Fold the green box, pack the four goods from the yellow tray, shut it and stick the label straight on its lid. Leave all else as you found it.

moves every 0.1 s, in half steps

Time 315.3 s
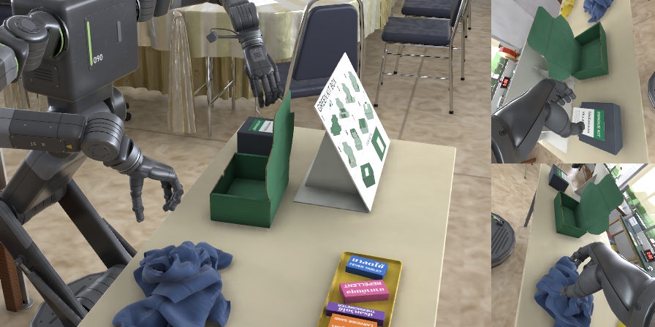C527 R454681550505600495572500569071t515504626i522592628m505587628r489549604l474554602e360624538 L508674688512599511469493595052t515487624i521419625m504420625r487419622l472417609e477619781

Ri501514497r501490466l505485459
Rt500493498r501499480l500497473
Rl500500491
Rr500501496l500500498
Rr500500498l500500498
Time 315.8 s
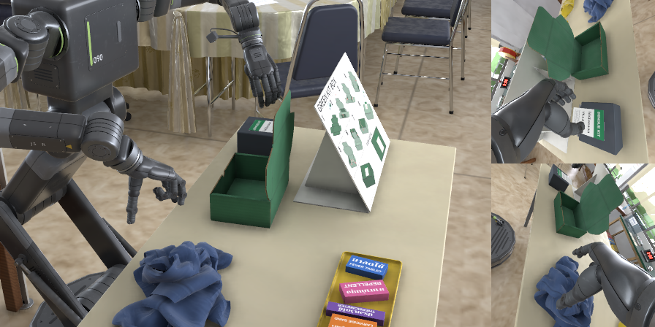C527 R454681550505600495572500569096t515488623i523604625m506606626r490540567l479539562e360624538 L508674688512599511469493595052t515487624i521419625m504420625r487419622l472417609e477619781

Rr500500499l500500498
Rl500500498 Li500499500
Lt500505501i501494502m500497501r500505499l500501500
Lt500514501i502485501m501488501r501520490l502515499
Lt500521500i502482500m502480501r502538468l505535487
Lt501519498i502485498m502479499r503534454l506540465
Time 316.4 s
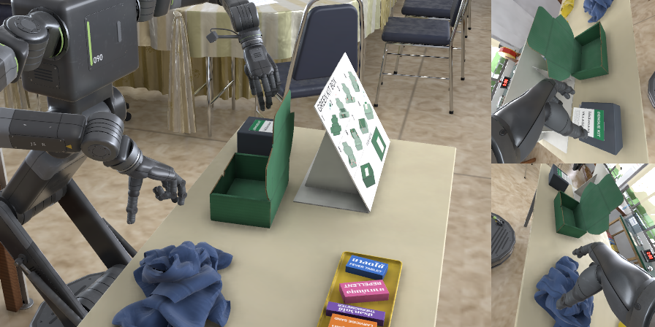C527 R454681550505600495572500569096t515488623i523604625m506606626r490540566l479539560e360624538 L508674688512599511468493595087t514505625i523401626m505403627r489452599l476445602e477619781

Li501490498r502518461l504525458
Ll501508467
Lr500500494
Lr500499495l501500494
hold
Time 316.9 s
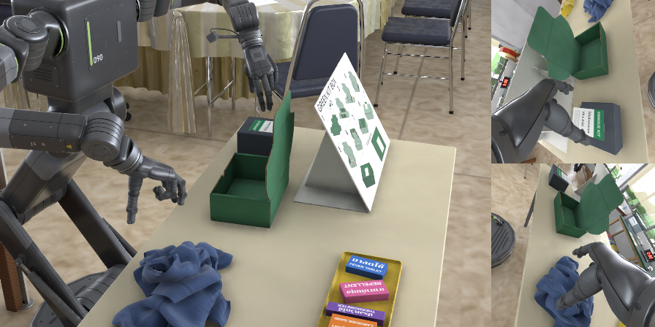C527 R454681550505600495572500569096t515488623i523604625m506606626r490540566l479539560e360624538 L508674688512599511468493595096t515512623i524395624m506394625r490461569l479461561e477619781

hold
hold
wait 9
B502498505
B508494517
B516488532
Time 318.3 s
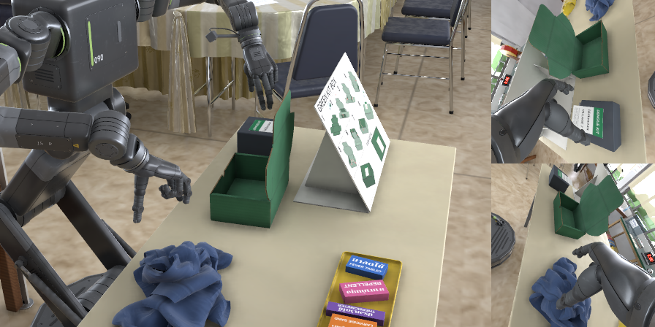C527 R459680551505600495570500572096t515488623i523604625m506606626r490540566l479539560e364624535 L508674690511599511465494594096t516512623i524395624m506394625r490460566l479461560e475619781

B522483545
B528478556
B532476565
B535474570
L500500502 B536474572
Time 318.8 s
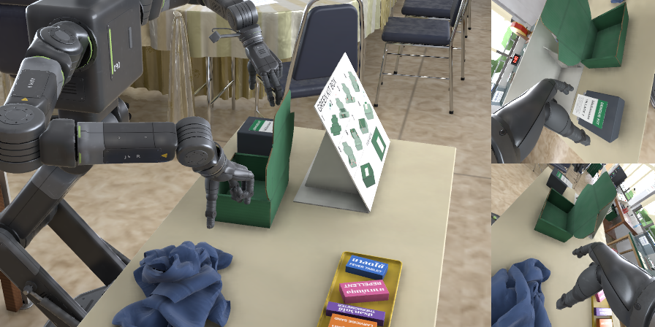C527 R496681550506600497552500586096t515488623i523604625m506606626r490540566l479539560e403624515 L512674697508599514445493583096t516512623i524395624m506394625r490460566l479461560e459619779

B535474571
B533476566
B528479556
B523483546
B516488532
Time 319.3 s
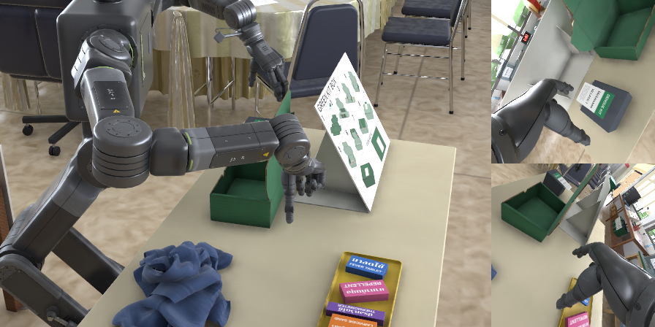C527 R528681556506600498533500594096t515488623i523604625m506606626r490540566l479539560e449624503 L513674704505599515429493570096t516512623i524395624m506394625r490460566l479461560e442619773

B508494517
hold
hold
hold
hold
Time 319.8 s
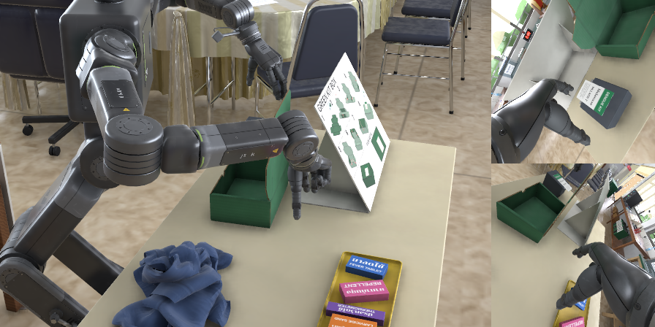C527 R531680559507600498530500595096t515488623i523604625m506606626r490540566l479539560e455624502 L512674706505599515427493568096t516512623i524395624m506394625r490460566l479461560e440619772

hold
hold
hold
hold
hold
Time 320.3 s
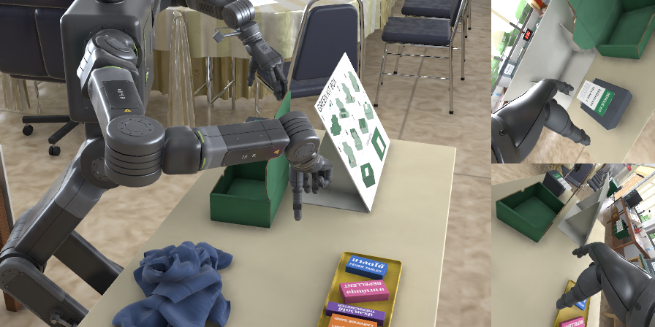C527 R531681559506600498530500595096t515488623i523604625m506606626r490540566l479539560e455624502 L513674705505599515427493568096t516512623i524395624m506394625r490460566l479461560e440619772

hold
hold
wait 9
R535508486498504496500t500510502i500495501m500495500 Lt499491501i500508501m500505500
R572518475497508492500t500515502i500489501m500490500 Lt499485501i500513501m500511500
R589524469497508490500t500515501i500490500m500489500 Lt500486500i500513500m500512500
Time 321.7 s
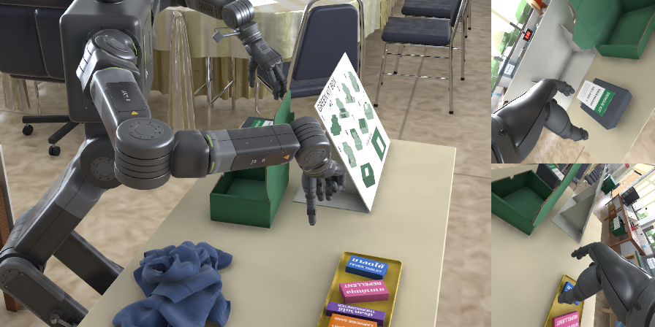C527 R541683555510599497534500594082t515499625i523595627m506599626r490540566l479539560e459626504 L513674705505599515427493568081t515500624i524406626m506402625r490460566l479461560e440619772

R589526469497508488500t500510500i501494499m500489500 Lt500488500i500511500m500512500
R587528469495510488500t500509500i501493499m500489500 Lt500488500i500512500m500512500
R580534472495510488500t500505500i500491500m500489500 Lt500486500i500512500m500512500
R564552477495508490500t500504500i499500500m500500499 Lt500488500i500512500m500512500
R545566483497506492500t500508499i500499500m500499499r500501498l500500498 Lt500490500i500512500m500512500
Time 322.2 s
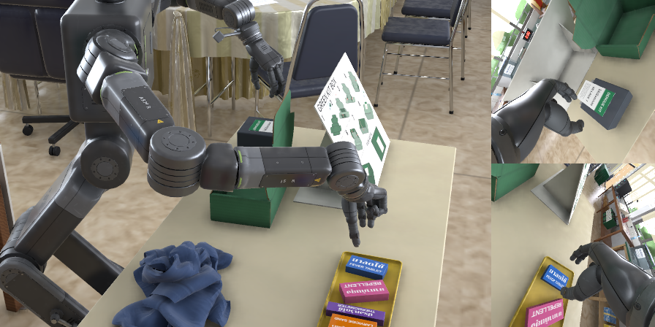C527 R561694547517598492541500591062t515510625i523587626m506587625r490540566l479539559e471634511 L513674705505599515427493568044t515482624i524424625m506421625r490460566l479461560e440619772

R521546492t500498500i500501500r500501500l501500500e513514513 Lt500491500i500511500m500512500
R506516497t500501500i500497500m500495500r500500499 Lt500497500i500505500m500505500
Rt500497500i500499500m500498501r500500501l500500501 Lt500498500i500503500m500505500
Rt500501500i500501500m500500501 Lt500501500m500501500
Rt500506500i500499500m500499500r500500499l500500499 Lt500496499i500503499m500503499r500500499l500499499
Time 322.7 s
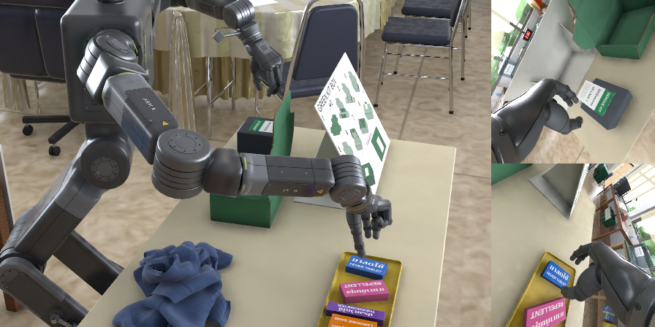C527 R563698547519598492541500591059t515511625i523586626m506584626r490540566l479539559e473636513 L513674705505599515427493568029t515476624i524433625m506431625r490460566l479461560e440619772

Rt501510499i500496500m500496499r500500497l501500497 Lt500499500i500501500m501502500r500499500
R500516500t500498500i500497500m500499500r500500501l501500500 Lt500498500i500501500r500499500
R500546502498502498500r500500502l500500501 Lt500495499i500502499m500502499r500500499l500500499
R500564502 Lt500499500i500499500m500501500r500501500l500500501
R500562502l500500501 Lm500499500
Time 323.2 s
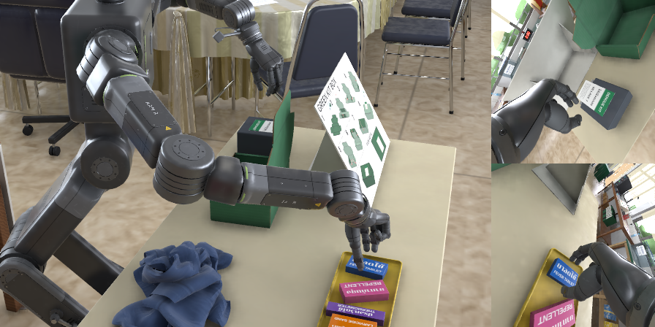C527 R563708547519598491542500591057t515511625i523583626m506583625r490540566l479539559e474639515 L513674705505599515427493568023t515472624i524434625m506433625r490460566l479461559e440619772

R500544500 Lm500499501r500500501
R498520500500500500500
hold
hold
Rt500505500i500495500m500494500
Rt500511500i500489500m500489500
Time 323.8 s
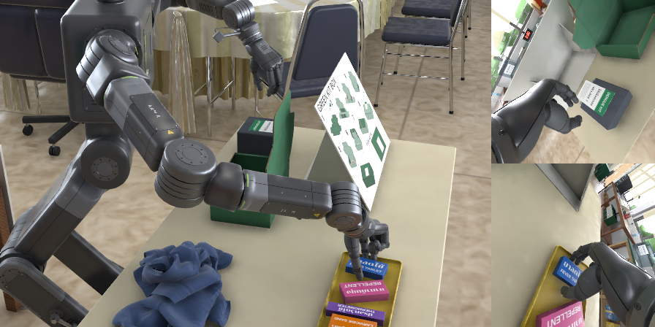C527 R563712547519598491542500591055t515512625i523582626m506582625r490540566l479539560e474642516 L513674705505599515427493568025t515473624i524433625m506433625r490460566l479460560e440619772

R500498500t500511500i500489500m500488500
Rt500502499i500499499m500498499r500500499
Rt500506499i500499499m500498499r500500498l500501499
Rt501513498i500497499m500496498r500500497l501500497
Rt501514497i500494499m500494498r500500497l501500497
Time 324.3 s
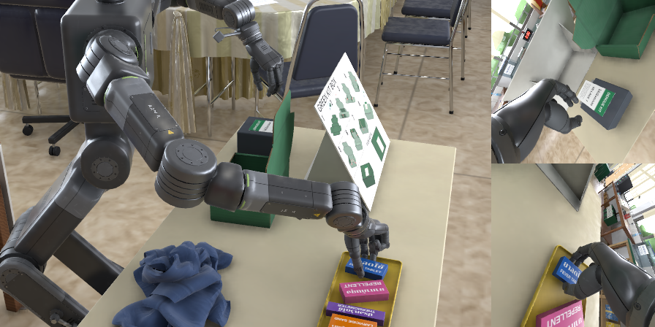C527 R563712547519598491542500591041t515520624i524576625m506575625r490540564l479539558e474642516 L513674705505599515427493568025t515473624i524433625m506433625r490460566l479460560e440619772

Rt501514497i499492499m500492498r500500497l501500497
Rm500491498r500500497l500500497
Rr500500497
Rr500500497l500500498
hold
Rr500501497l500501498
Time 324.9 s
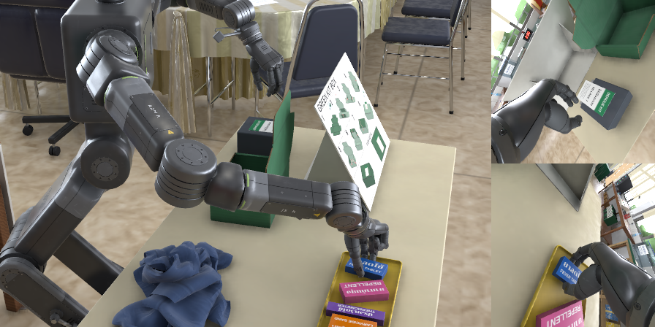C527 R563712547519598491542500591040t515519624i523574625m506574625r491540559l479539554e474642516 L513674705505599515427493568025t515473624i524433625m506433625r490460566l479460560e440619772

hold
hold
R500472500t500514498r499501499l500501499
R498442500
R494410501
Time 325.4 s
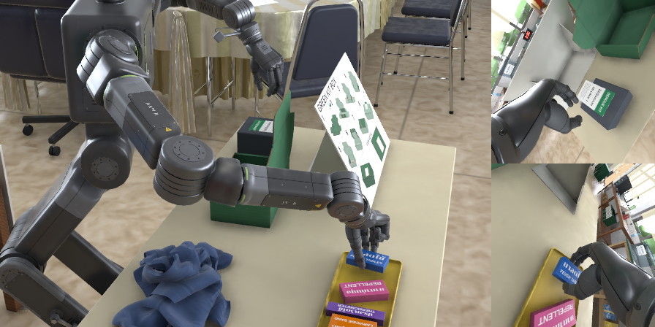C527 R563705547519598491542500591040t515519624i523574625m506574625r490542557l478541552e473640515 L513674705505599515427493568025t515473624i524433625m506433625r490460566l479460560e440619772

R484396504m500493498r500501499l500501499
R456404506500498504500e466450465
R427430511503494506500e450454461
R403460514503492508500
R391482517503492510500
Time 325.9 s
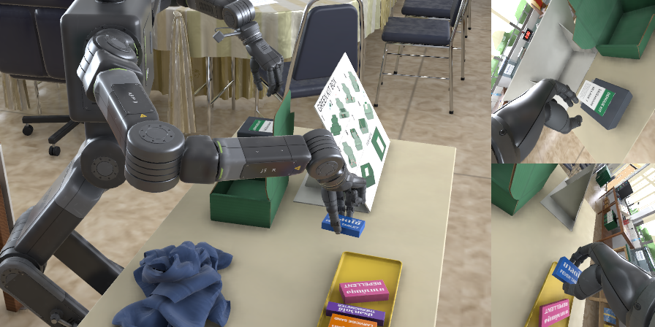C527 R547686550516598492538501592040t515519624i523574625m506574625r490542556l478542551e463629506 L513674705505599515427493568025t515473624i524433625m506433625r490460566l479460560e440619772

R385494518505492510500
R385496520505492510500
R387496517503492510500
R387496517503492510500
R387496517503492510500
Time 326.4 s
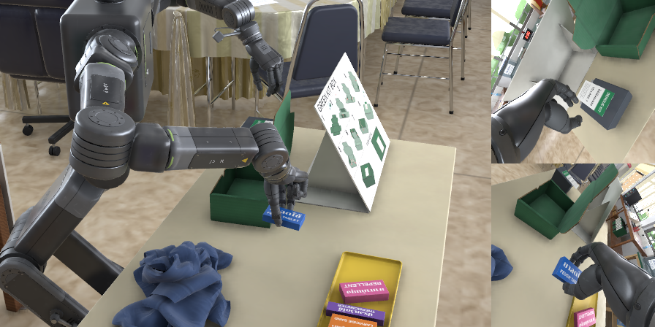C527 R517685554509599496532501595040t515519624i523574625m506574625r490542556l478542551e443619499 L513674705505599515427493568025t515473624i524433625m506433625r490460566l479460560e440619772

R387496519505492510500
R390498525505492510500
R397498535503492510500
R426500560503492510500
R457504589503492508500
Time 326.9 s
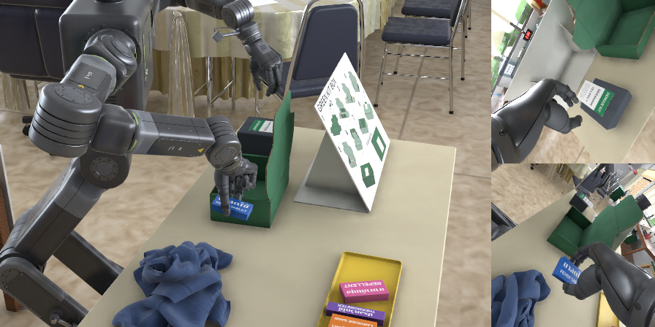C527 R492685563503600498526501597040t515519624i523574625m506574625r490542556l478542551e430609498 L512674705505599515427493568025t515473624i524433625m506433625r490460566l479460560e440619772

R493506605503496506500
R517506611
R529506612e603582522
R530506614e612580537
R527506612500500496500
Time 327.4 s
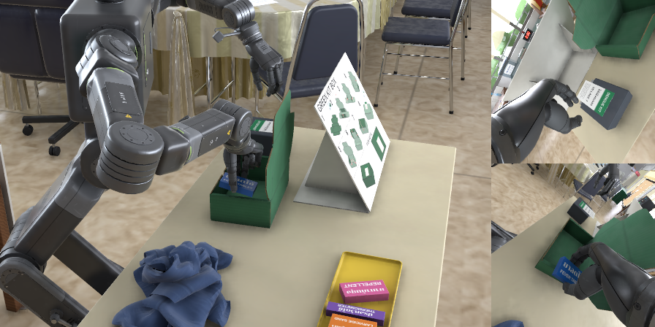C527 R496687595500600499524501597040t515519624i523574625m506574625r490542556l478542551e453627502 L513674705505599515427493568025t515473624i524433625m506433625r490460566l479460560e440619772

R525506612499500494500
R525504612499500492500
R525506612499500490500
R523506612497500488500
R523504606497500488500
